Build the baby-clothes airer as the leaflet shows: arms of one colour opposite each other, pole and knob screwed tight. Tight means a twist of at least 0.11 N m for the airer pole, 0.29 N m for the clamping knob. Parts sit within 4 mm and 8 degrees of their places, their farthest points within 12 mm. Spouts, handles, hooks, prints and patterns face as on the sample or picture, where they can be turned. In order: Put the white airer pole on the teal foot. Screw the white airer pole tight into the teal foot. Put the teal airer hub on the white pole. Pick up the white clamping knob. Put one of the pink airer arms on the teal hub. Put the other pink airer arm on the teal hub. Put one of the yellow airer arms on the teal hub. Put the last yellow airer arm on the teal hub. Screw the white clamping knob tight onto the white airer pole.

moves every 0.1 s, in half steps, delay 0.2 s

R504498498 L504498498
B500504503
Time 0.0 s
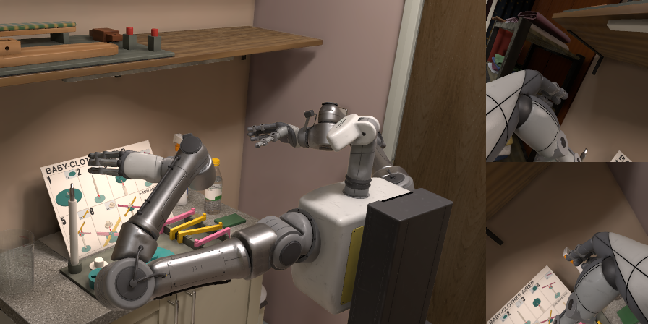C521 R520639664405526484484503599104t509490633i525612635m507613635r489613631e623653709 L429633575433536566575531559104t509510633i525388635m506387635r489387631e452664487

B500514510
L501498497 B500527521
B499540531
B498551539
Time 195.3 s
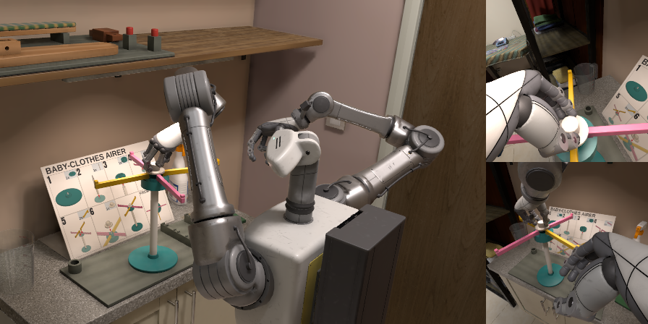C521 R524641623470581450414500551034t515526634i525576635m507576636r489543571e643627634 L449649617472592527570500572027t515471634i526432636m507424635r489456571e476579542

L492498493500618500500t500490497r500500497e402490385
L491498495500622500500t500490498i499507499m500503500r500500497e380518385
L492498497499622498500t500491498i499508498r500500497e361550392
L491498500501622497500t500491499i499509498r500500497
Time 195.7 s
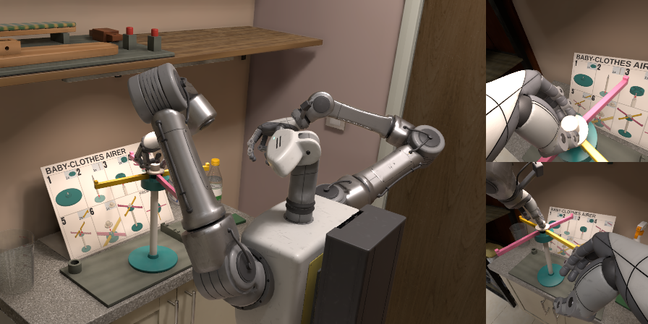C521 R524641623470581450414500551034t515526634i525576635m507576636r489543571e643627634 L448649617502592538600501493021t516468633i526432636m507429634r489456567e456574516

L492500502501618497500t500491498i499510497m500503499r500499497
L493500503502612499500t500491498r500499497
L495500504502604499500t500490497i498511497m499504499r500499497
L495500504503596496500t500490497i498510497e414632519
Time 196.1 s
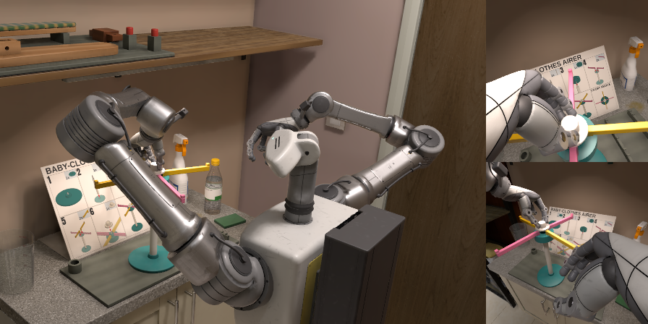C521 R523641622470581450414500551034t515526634i525576635m507576636r489543571e644627634 L448649617527593526569500428021t516467634i526432636m507429634r489456564e433588503

L497500504503574496500t500490497m500503499r500499498
L500500500503540496500t500489497m500502499
L501498497501514497500t500488497r500499499
Lt500488497
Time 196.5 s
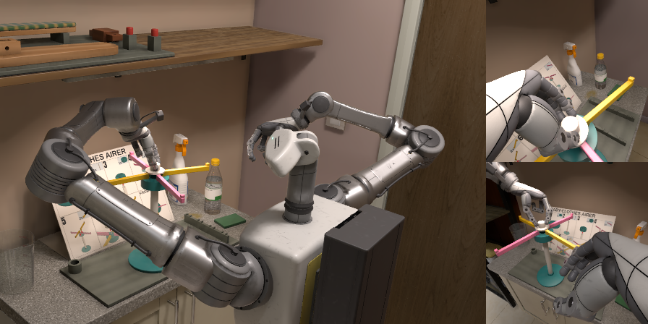C521 R523641623470581450414500551034t515526634i525576635m507576636r489543571e644627633 L448649618537593507518500402020t515468634i526433636m507431634r489454561e416611504

Lt500489498
Lt500494499i499505499m500501500
L501500497499504498500t500499500i500501500m500501500
L501498497500506500500t500501500i500499500m500499500
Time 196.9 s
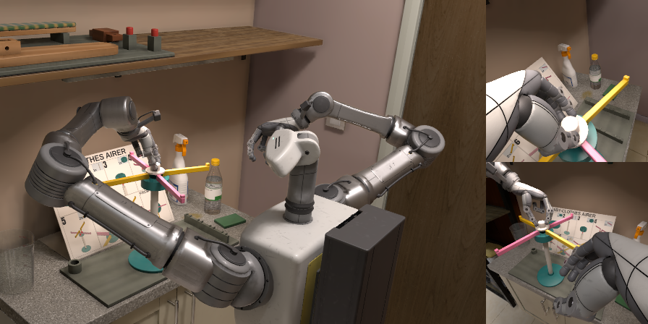C521 R524641623470581450414500551034t515526634i525576635m507576636r489543571e644627633 L448649618538592506515500401021t515468634i526433636m506431634r489454560e415614505

L501496497500502500500
L502496495500484500500t500501500i500499500m500498500
L503496492500456500500i500499500m500498500
L504496489500428500500t499504499i500496500m500495500
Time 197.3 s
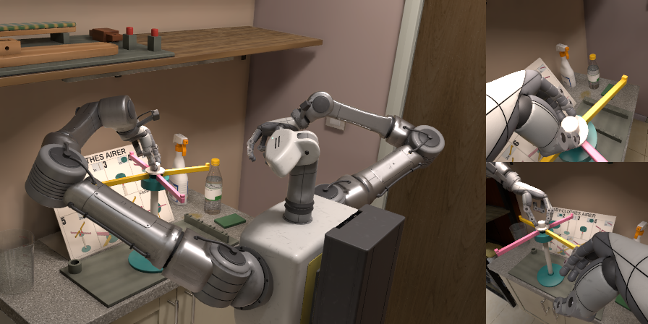C521 R523641623470581450414500551034t515526634i525576635m507576636r489543571e644627633 L448649618538592506517500401024t515470634i526431636m506429634r489454560e415614505

L506496490501410502500t499507499i500492499m500494500r500502505e582374480
L508498489501398502500t499505500m500495501e614360505
L507496492501394502500m500498501r500501506e631368532
L505496493499392503500r500501506e640390559
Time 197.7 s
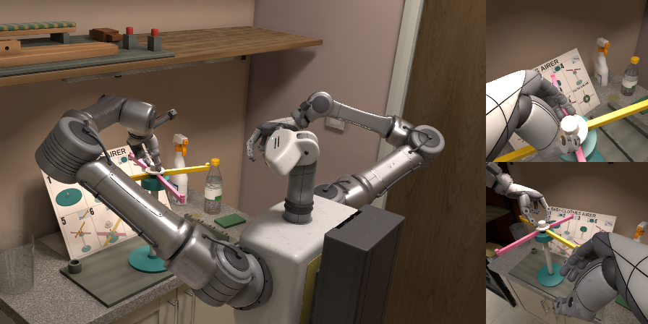C521 R524641622470581450414500551034t515526634i525576635m507576636r489543571e644627633 L448649617531592523561499421034t514475634i526426635m506424634r489455562e423599501

L505496496499392503500r500501506e640414583
L505498496499392503500
L507498497499392503500
L510498497497392504500e611494615
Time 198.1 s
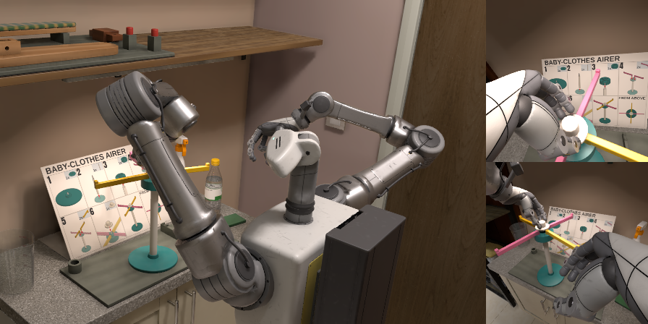C521 R524641623470581450414500551034t515526634i525576635m507576636r489543571e644628634 L448649617508592539599499484037t514476634i526423635m506423635r489457570e450576510

L509500500497392504500e598516619
L510500502498398501500e557542613
L510502502500410500500e526554601
L504504500498432501500
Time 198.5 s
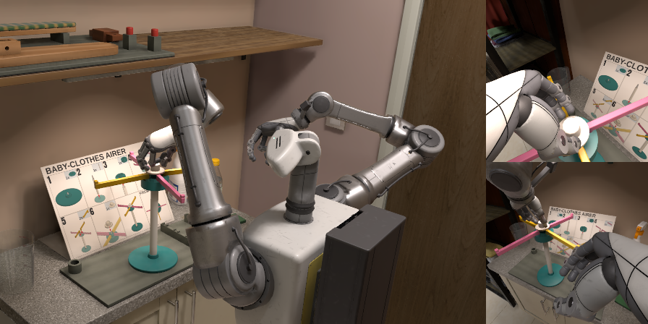C521 R524641623470581450414500551034t515526634i525576635m507576636r489543571e643627634 L448648617478592533583500556037t514476634i526423635m506423635r489457571e471573531

L504504498498466501500
hold
hold
hold
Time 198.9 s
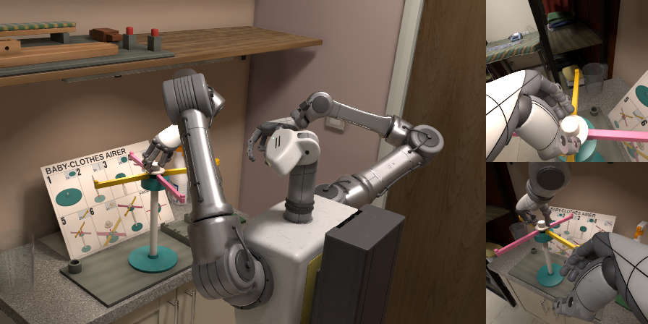C521 R523641623470581450414500551034t515526634i525576635m507576636r489543571e643627634 L449649617467592522556500583037t514476634i526423635m507423635r489457571e475581545

L498498496500504500500t501497500i499502500m500502500
L498500496500506500500t501495500i499504500m500504500
L498498496500506500500t501495500m500499500
L501498497502506499500t501496500i500504500
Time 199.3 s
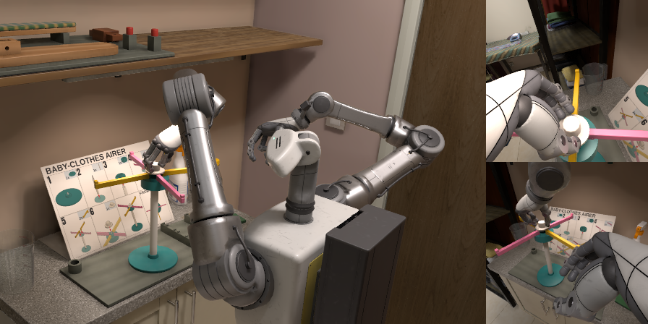C521 R524641623470581450414500551034t515526634i525576635m507576636r489543571e643627634 L449649617467592522557501582035t514475634i526424635m506424635r489457571e475581545

L501498497502506499500t501496500i500504500
L500498496500510500500t501496500
L499500494500538500500t501496500i500504500
L496500491500570500500t500501500i500504500
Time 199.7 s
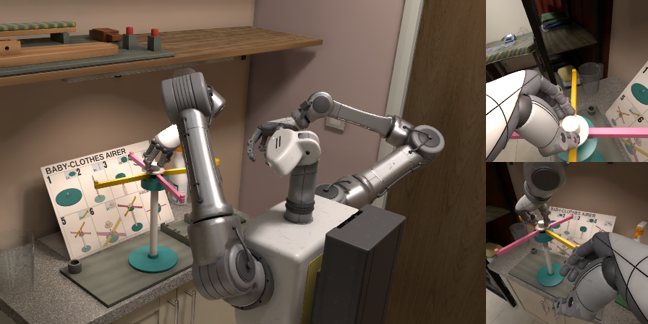C521 R524641623470581450414500551034t515526634i525576635m507576636r489543571e643627634 L449649617469592524562500579027t515470634i525429635m506423635r489457571e474580543

L492498488499596498500t500499499i500501500e443466405
L488498490499612498500t500494498i500502499m500502500r500500499e418480391
L490498494500620500500t501487497i499503499m500504500r500500497e394502382
L490500498502622499500t501487497i499504499m500505499e374530386
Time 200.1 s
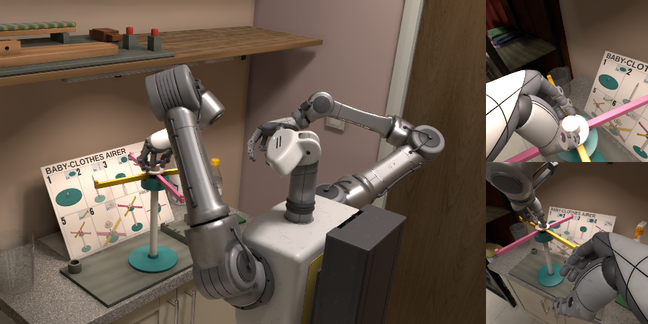C521 R524641623470581450414500551034t515526634i525576635m507576636r489543571e643627634 L449649617485592536592500539027t515470634i526430635m506423635r489457571e468575532

L491500500502622499500t501489497i499505499r500500497e361562396
L489500501499620498500t500490497i499507498r500500497e354594413
L490500503500616500500t500491498i499508498m500502500r500500497e360620441
L491498504502610499500t500491498r500500497e374636470
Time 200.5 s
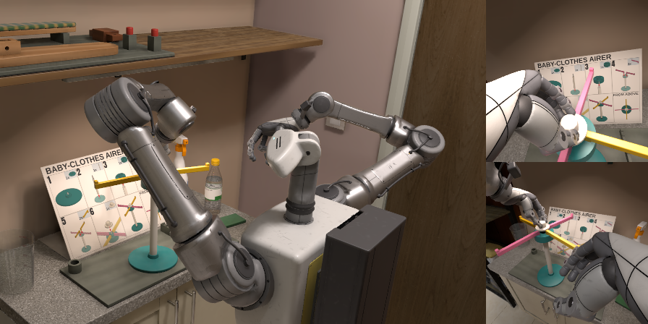C521 R524641622470581450414500551034t515526634i525576635m507576636r489543571e643628634 L449649617520593532585500447021t516465633i525429635m506427634r489457567e437584505

L491498504503602496500t500491498r500499497e395640500
L494498505503592496500t500490497r500499497
L497498504503564496500t500490497i499506498r500499497
L498498501503530496500t500489497r500499498
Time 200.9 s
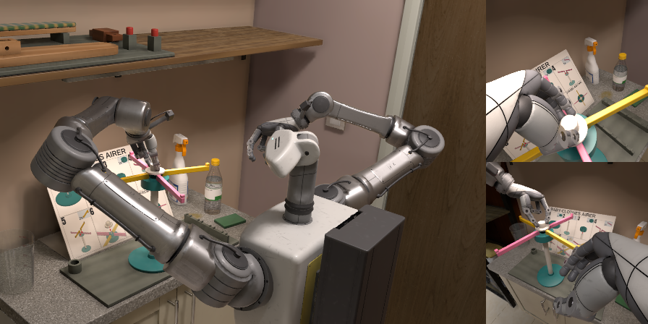C521 R523641623470581450414500551034t515526634i525576635m507576636r489543571e644628633 L448649617535593513535499406021t516467634i525431635m506428634r489456564e420604502

Lt500489497r500499498
Lt500489497r500499499
Lt500490498i500505499r500499499
L499500498499504498500t500496499i500502500
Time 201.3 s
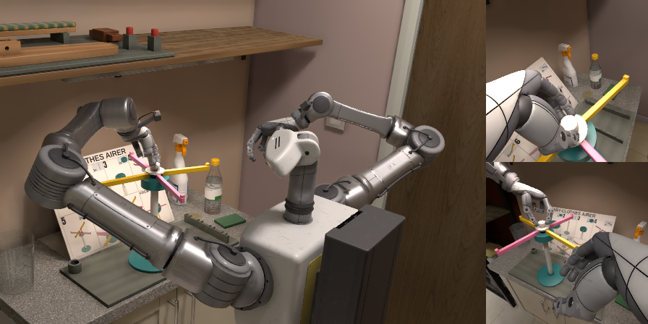C521 R524641623470581450414500551034t515526634i525576635m507576636r489543571e644628633 L448649617538592506515500401021t516467634i525431635m506428634r489455561e414615505

L499498498500508500500t500501500i499500500m500499500r500501501
L500498500500504500500i499499500r500501501
L499496498500498500500
L500496496500476500500t500500499i500498500m500498500
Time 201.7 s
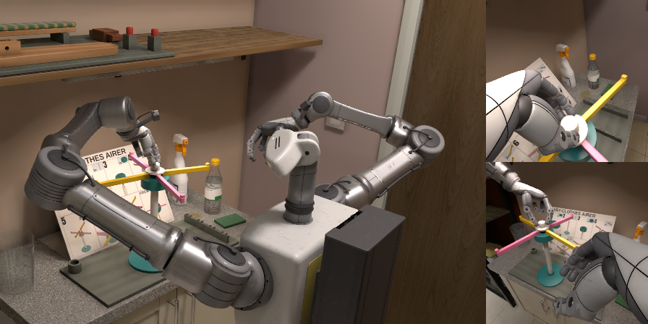C521 R524641623470581450414500551034t515526634i525576635m507576636r489543571e644628633 L448649617538592505512500401023t515468634i525430635m506428634r489455561e414616506

L501496493500448500500t500501500i500497500m500497500
L506496490500420500500t499505500i501495500m500495500r500500502e559392469
L508496489500404500500t499506500i501495500m500496501r500501505e591366485
L511496490501396502500r500501506e614362511
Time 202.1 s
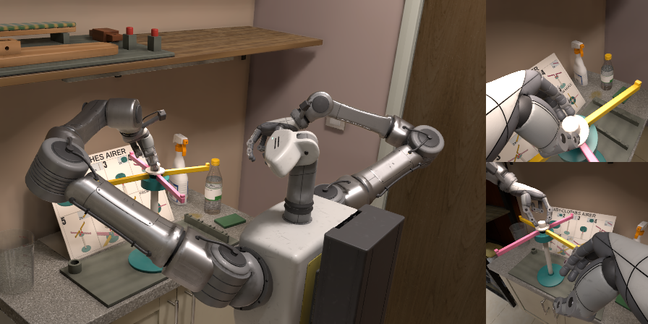C521 R523641623470581450414500551034t515526634i525576635m507576636r489543571e644628633 L447649617535592516544499410029t515471634i525427635m506425634r489455562e420605501

L507496492501394502500m500500501r500501506e627376541
L504496494499394503500i500499500r500501505e632398567
L504498494499392503500
L506500495497392504500r500500502
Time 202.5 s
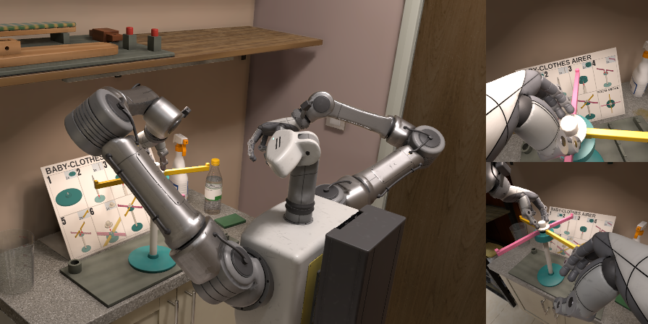C521 R524641623470581450414500551034t515526634i525576635m507576636r489543571e644628633 L448649617520592535588499453037t514476634i526423635m506422635r489456568e437585504

L510498497497392504500e618476612
L511498499497392504500e608498617
L509500500498392501500e591520618
L509502500498402501500
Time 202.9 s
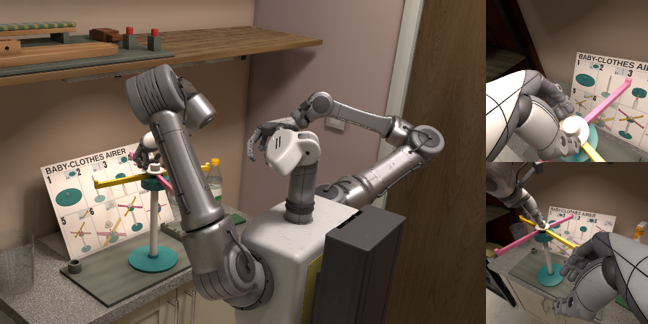C521 R524641623470581450414500551034t515526634i525576635m507576636r489543571e643627634 L448648617490592538596499527037t514476634i526423635m506423635r489457571e461574522

L507504501498414501500
L507504501498442501500
hold
hold
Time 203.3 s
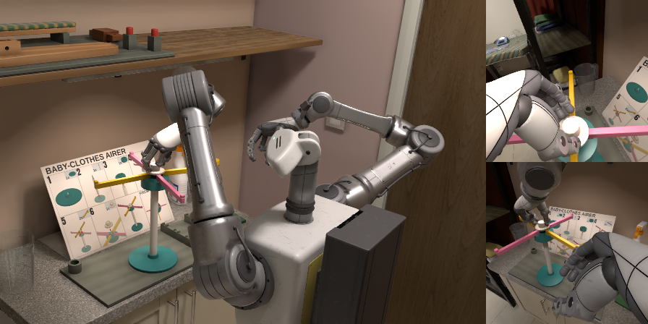C521 R524641623470581450414500551034t515526634i525576635m507576636r489543571e643627634 L448649617468592524560500580037t514476634i526423635m506423635r489457571e475579542

hold
L500500496500504500500m500501500
L501500497500508500500t501496500i500504500m500504500
Li500505500m500505500
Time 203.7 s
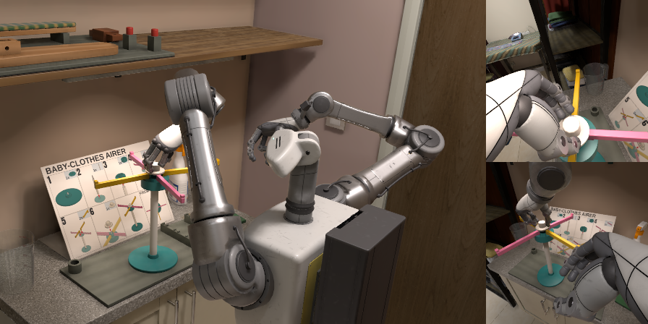C521 R524641622470581450414500551034t515526634i525576635m507576636r489543571e643627634 L449649617467592522556501583037t514476634i526423635m506423635r489457571e476581545

L500498496502506499500t501496500i500505500m500501500
L498500496502506499500t501497500i500505500
L499500498500510500500t500497500i500505500m500500499
L498500496500536500500t500497500i500505500
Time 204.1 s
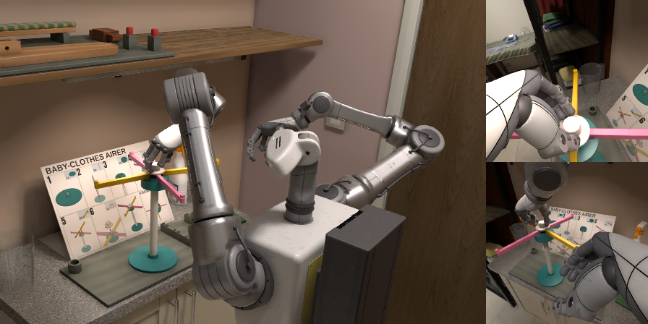C521 R524641623470581450414500551034t515526634i525576635m507576636r489543571e643627634 L449649617468592524560500580030t515472634i526428635m506424636r489457571e476580544

L495498494500570500500t500497500i500505500e470466434
L493498490500598500500t500501500i500501500m500501500e447464404
L491498491500612500500t500496499i499502499m500503499e419478388
L490500494499620498500t501492498i499504498m500504499r500500497e390500382
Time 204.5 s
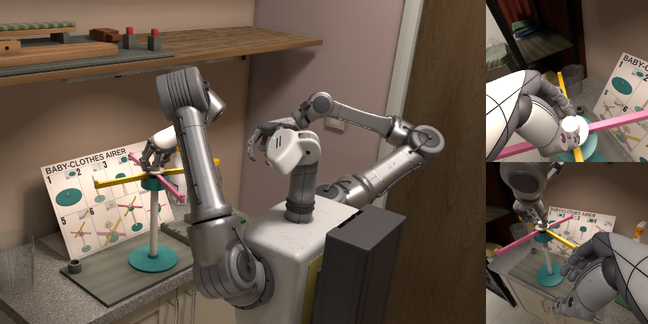C521 R524641623470581450414500551034t515526634i525576635m507576636r489543571e643627634 L448649617478592532583501556027t515470634i526432636m506423635r489457571e472576537

L492500497499622498500t501490498m500505499e372528387
L493500499501622497500t501490498i499506499m500505499r500500497
L494500501501620497500t500490497i499507498r500500497
L492498502501614497500t500491498i499509498m500502500r500500497
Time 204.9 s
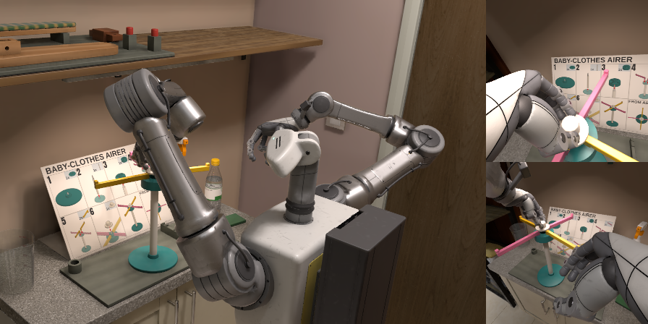C521 R524641623470581450414500551034t515526634i525576635m507576636r489543571e643627634 L448649617509593537597500475023t516468634i526431635m506426634r489457568e453575514

L491498504502608499500t500492498i499510497m500503499r500500497e375634472
L493498503504600498500t500491498r500499497e398636500
L495498504503592496500t500490498r500499497e421630525
L496498502502566495500t500490497m500501500r500499497
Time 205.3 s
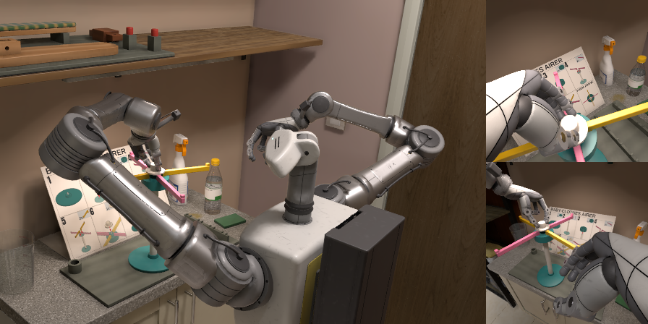C521 R523641623470581450414500551034t515526634i525576635m507576636r489543571e644628633 L448649617533593516543500410021t516468634i526432636m506429634r489456564e421603502

L498498501502532495500t500489497
L501498497t500489497r500499498
Lt500489497
L501498497500500500500t500489497r500498499
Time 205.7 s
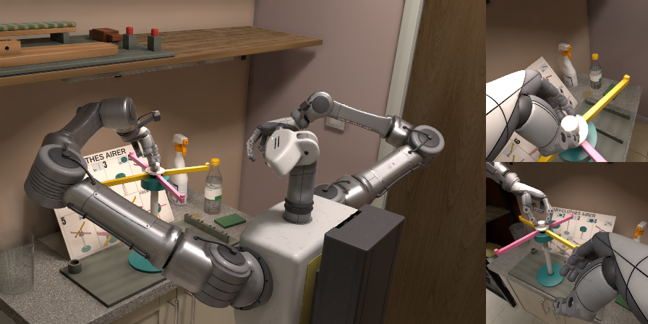C521 R524641623470581450414500551034t515526634i525576635m507576636r489543571e644628633 L448649617538592506515500401021t516468634i526432635m506429634r489455561e414615505

Lt500490498i499508498
L501498497500502500500t500496499i499503499r499500500
L501498497500506500500t500500499i500499500m500499500r500501500
L501496497t500501500
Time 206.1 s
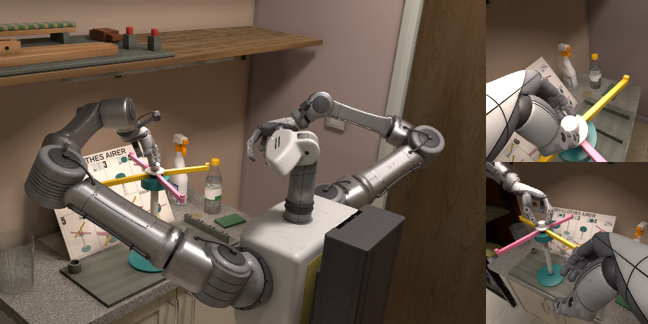C521 R524641623470581450414500551034t515526634i525576635m507576636r489543571e644628633 L448649617538592506515500401021t516468634i526432636m506429634r489453560e414615505

L499496498500498500500i500499500
L500496496500476500500t500501500i500499500m500498500
L503496492500448500500t500501500i500498500m500497500e530434470
L506496488500422500500t499505500i500494500m500494501r500501502
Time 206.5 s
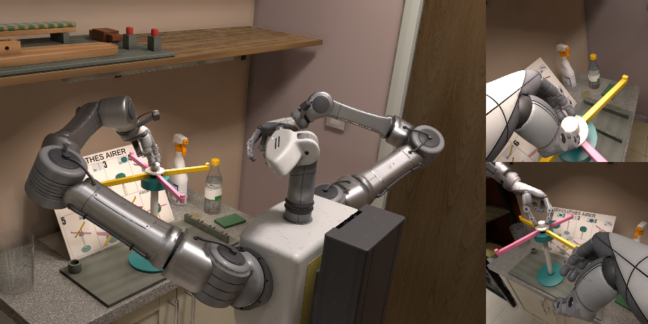C521 R524641623470581450414500551034t515526634i525576635m507576636r489543571e644628633 L447649618538592506515500401024t515470634i526431636m506428634r489454560e414616506

L507496488500404500500t499505500i500493500r500501506
L508498489501396502500r500503507e617360512
L505496493501394502500r500501506e635370541
L505496496499392503500m500500501r500501505
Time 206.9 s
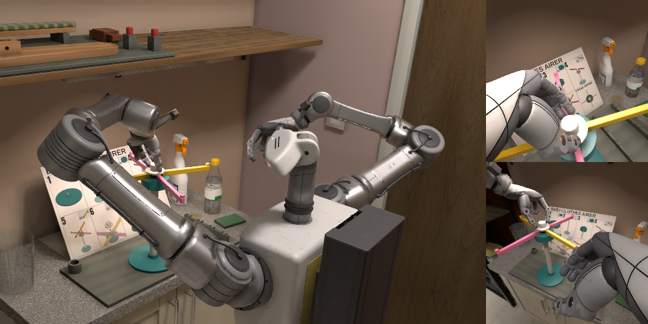C521 R524641622470581450414500551034t515526634i525576635m507576636r489543571e644628633 L448649617528592528572499431036t514475634i526424636m506423635r489456565e431590501

L505498496499392503500
L507498497499392503500r500500503
L507498497497392504500e620476611
L508498498497392504500e610498618
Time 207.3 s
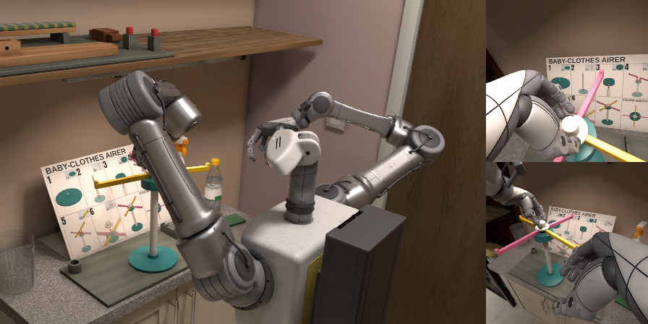C521 R524641623470581450414500551034t515526634i525576635m507576636r489543571e644627634 L448649617505592540599499489037t514476634i526423636m506422636r489457570e451576511

L511500499499392503500e592520617
L510502502498402501500e567538610
L507504501497414499500
L504504500497442499500
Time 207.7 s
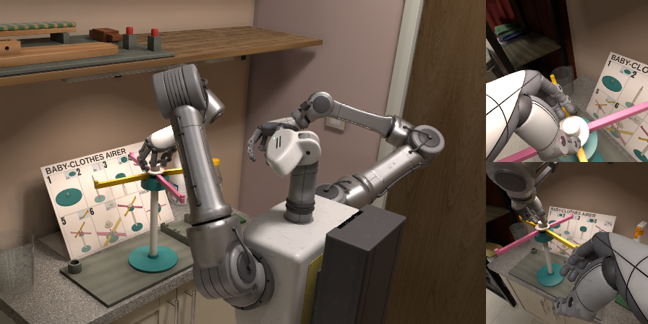C521 R524641623470581450414500551034t515526634i525576635m507576636r489543571e643627634 L448649617476592532580500560037t514476634i526423636m506423636r489457571e472574533

L504504498500474500500
hold
hold
L503498496500504500500i499502500m500501500
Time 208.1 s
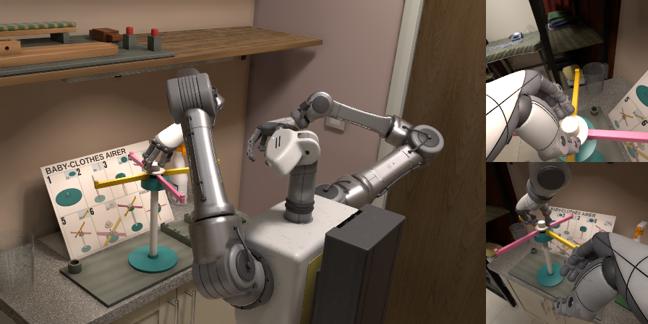C521 R523641623470581450414500551034t515526634i525576635m507576636r489543571e643627634 L449649617467592522555500583037t514476634i526423636m507422636r489457571e477581545

L501498497500508500500t501496500i499505500m500505500
L498498496500508500500i500506500m500506500
L498500496500506500500i500506500m500501500
L499500498500506500500t501497500i500506500m500500499
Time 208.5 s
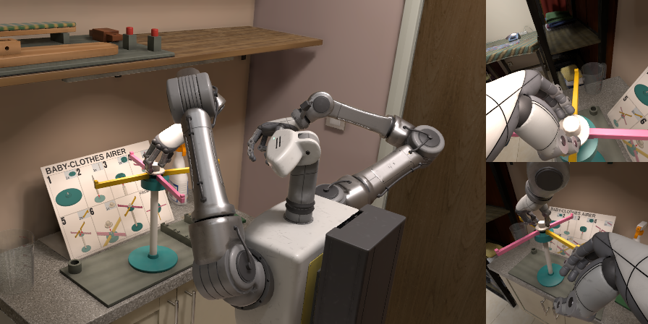C521 R524641623470581450414500551034t515526634i525576635m507576636r489543571e643627634 L449649617468592523558500581033t515474634i525426636m506423636r489457571e477580545

L499500498500512500500t500497500i500506500
L498498496500538500500t501497500i500506499
L497498493500568500500t500501500i500502499
L493498490502596499500t500497499i499503499m500504499r500500499e447464404
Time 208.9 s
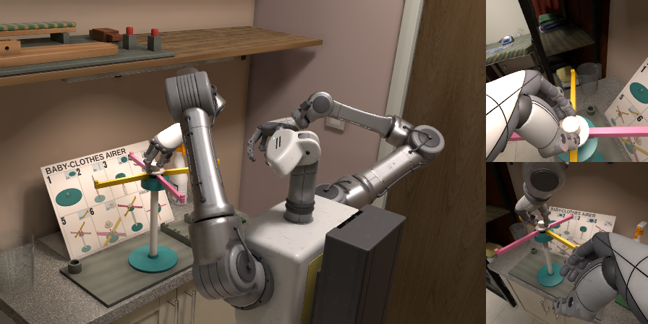C521 R524641623470581450414500551034t515526634i525576635m507576636r489543571e643627634 L449649617471592526568501573027t515471634i526432636m506422636r489457571e476578541

L491498491501612497500t500492498i499505498m500506498r500500497e421474387
L493498495499620498500t501488497i499506498m500507498
L492500497500622500500t501488497r500500497
L493500499502620499500t501489498r500500497
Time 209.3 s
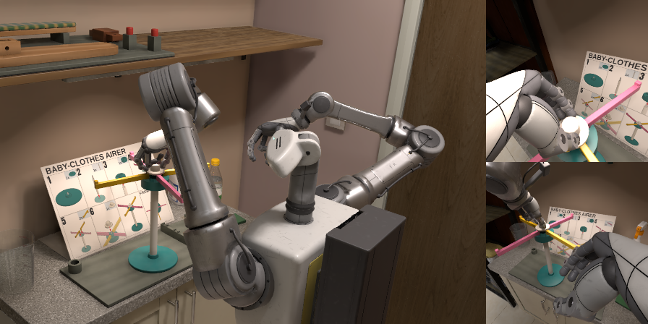C521 R524641622470581450414500551034t515526634i525576635m507576636r489543571e643627634 L448649617497592538600500508026t515470634i526433635m507423635r489457569e460573520

L496500500501616497500t500490498r500500497e357588416
L496500502501612497500t500490498r500500497
L495500504501608497500t500491497i499507498m500508498r500499497
L495500504501602497500t500491497r500499497
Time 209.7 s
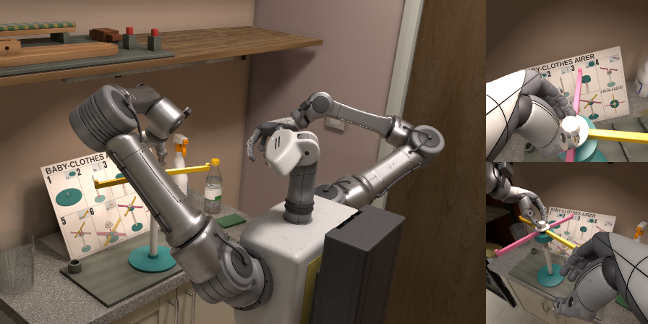C521 R523641623470581450414500551034t515526634i525576635m507576636r489543571e644628634 L448649617523593530580500440025t515469634i526433635m507422635r489457566e439583505

L497500504503594496500t500491497r500499497
L499498503503568496500t500491498i499508498m500502500e450594529
L500498500503534496500t500491498r500499498
L501498497501510497500t500490498
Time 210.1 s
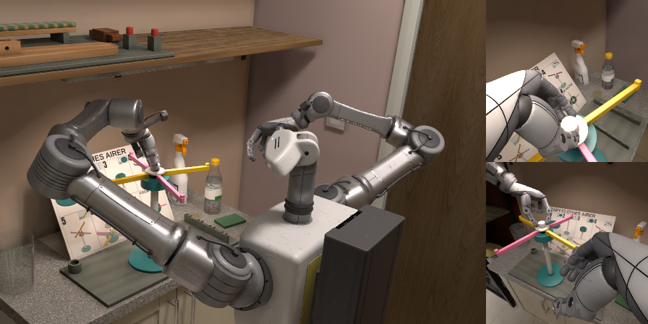C521 R524641623470581450414500551034t515526634i525576635m507576636r489543571e644628633 L448649618536593509524500403021t516469633i526433635m507430633r489456562e417609503

Lt500491498r500499499
Lt500494499i499506499m500499501r500499499
L501500497499502498500t500497499i499503499m500499500
L501500497499506498500t500500499i500500499m500500499r500501500
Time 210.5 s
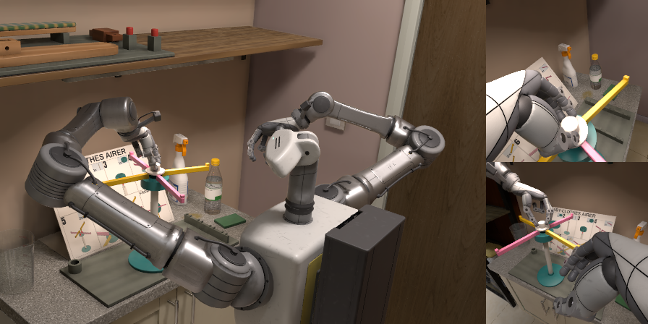C521 R524641623470581450414500551034t515526634i525576635m507576636r489543571e644628633 L448649618538592506515501401021t515468634i526433636m507430634r489454561e415614505

L501498497500506500500t500501500i500499500m500500499r500501501
L501496497500500500500i500499500m500499500
L502494495500478500500t500501500i500499500
L503496492500450500500t500501500i500498500m500498501
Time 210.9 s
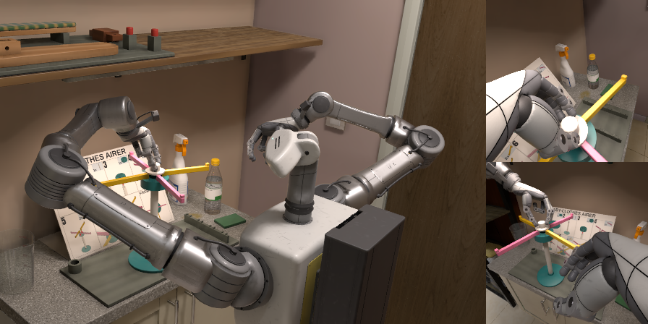C521 R524641623470581450414500551034t515526634i525576635m507576636r489543571e644628633 L448649618539592505513500401024t515471634i526432636m507429633r489455561e414615506

L504496489501424502500t499505500i500494500m500495501r500500501e556396469
L506496488501406502500i500492500m500495501r500501505e590366483
L508496489500398500500i499493500r500501506e619358511
L507498492501394502500r500502507e635372539
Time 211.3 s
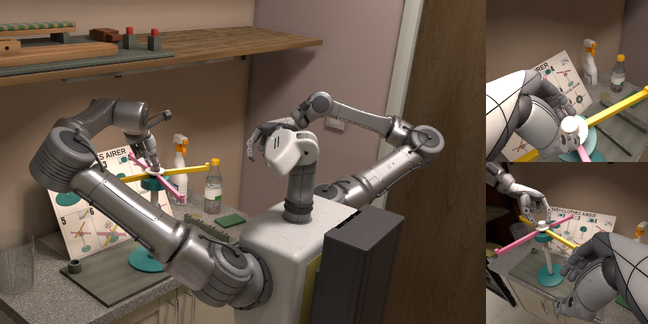C521 R523641623470581450414500551034t515526634i525576635m507576636r489543571e644628633 L448649617534592519549500413030t515473634i526428636m507426634r489455562e420604501

L506496495499392503500r500501505e641394565
L505496496499390503500r500500504e639422586
L505496496499392503500
L507498497497392504500
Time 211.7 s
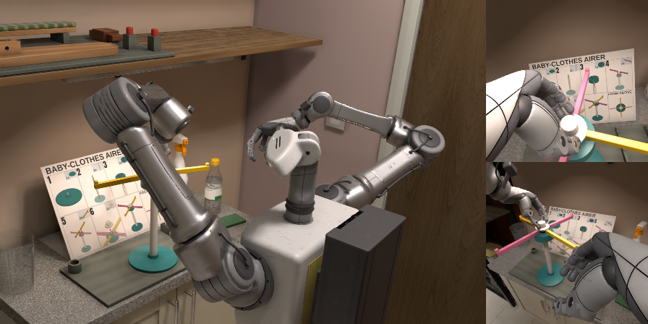C521 R524641623470581450414500551034t515526634i525576635m507576636r489543571e644627634 L449649617514592537595499469037t514476634i526423636m507423635r489457569e444579507

L508500498497392504500e609498616
L509500500498392501500e583524620
L510502502498400501500e547546611
L507504501498412501500
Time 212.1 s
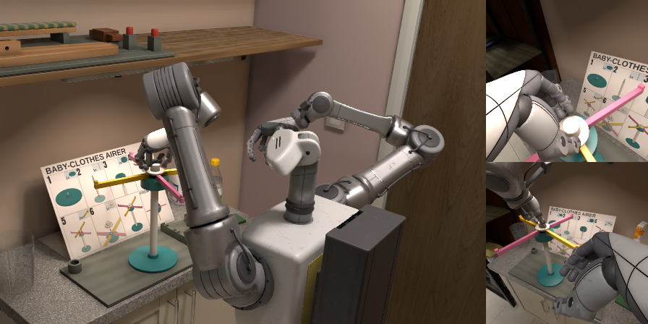C521 R524641623470581450414500551034t515526634i525576635m507576636r489543571e643627634 L448649617483592536590500543037t514476634i525423636m507423635r489456571e468572527

L504506500498440501500
L505502497500472500500
hold
Lm500499501
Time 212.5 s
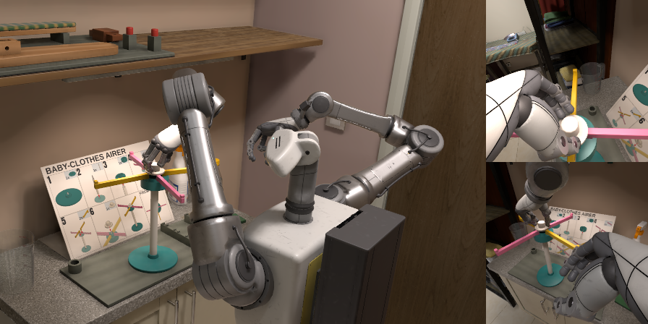C521 R523641623470581450414500551034t515526634i525576635m507576636r489543571e643627634 L449649618468592522557500582037t514476634i525423636m507423635r489456571e475581545

Li500501500
L499500498500502500500t500497500i500504500m500503500
L499500498500506500500t501496501i500505500m500505500
L498498496500508500500i500505500
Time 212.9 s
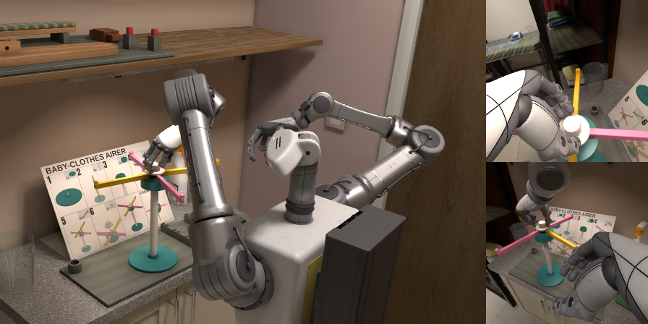C521 R524641623470581450414500551034t515526634i525576635m507576636r489543571e643627634 L449649617467592522556500583037t514476634i525423636m507422636r489456571e476581545

L498498496500506500500t501496500i500505500m500506500
L499500498500504500500t501495500i500505500m500506500
L501500497500506500500t501495500i500506500m500506500
L500500496500526500500t500501500i500506500m500505500
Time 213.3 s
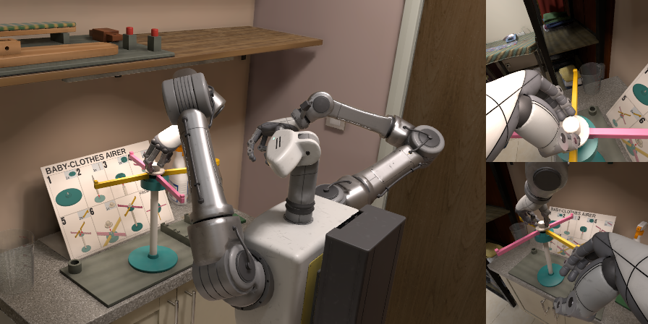C521 R524641623470581450414500551034t515526634i525576635m507576636r489543571e643627634 L449649617468592523560500580025t515471634i525430636m507428636r489456571e475581544

L497500493500556500500t500501500i500501500m500506500
L493500490500588500500t501495499i500503499m500502499
L491500491501608497500t501489498i499504499m500502499r500500499e425470392
L493500495499618498500t502484496i499507498m500503498r500500497e403490382
